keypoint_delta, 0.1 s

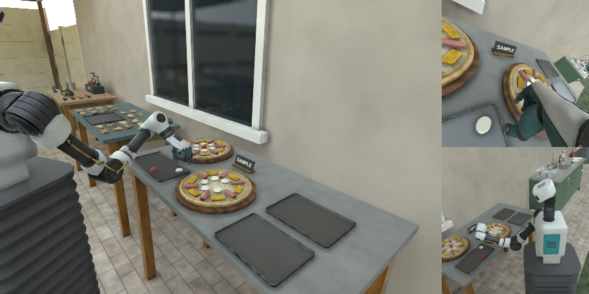R -175 510 1130, 0 100 0, 98 0 -19, 30, tips 15 15 125, 15 78 126, 6 44 74, -10 40 66, -22 39 59. Base. Camera 585, 0 36 93, 100 0 0

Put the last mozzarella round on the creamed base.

R481513528496500504503501496t500500500i500499500m500500500r500500500l500500500 B500500500
